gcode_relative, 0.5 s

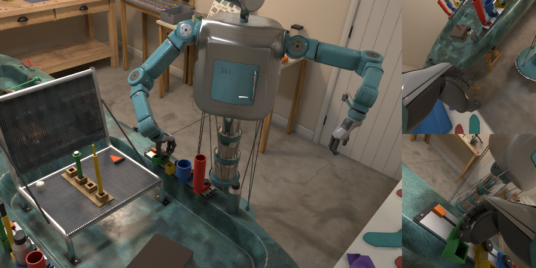R 326 -255 30, 0 1 -100, -84 54 1, 26, tips 16 26 124, 24 67 125, 7 67 125. L 364 459 246, -24 20 -95, -73 61 31, 40, tips 15 -19 124, 24 -74 125, 6 -74 126. Base. Camera 1652 123 1066, -82 -14 -55, -21 98 6

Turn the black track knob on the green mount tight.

T1 G91 G1 X0.1 Y-0.8 Z-0.9 A-0.2 B-0.2 C-28.7 S7.4
T1 M100 (thumb) 1.9 5.2 -0.9
T1 M100 (index) -0.5 -1.9 -0.6
T1 M100 (middle) 0.0 -2.9 -0.7
T2 G91 G1 X0.0 Y0.0 Z0.0 A0.0 B0.0 C0.0 S39.7
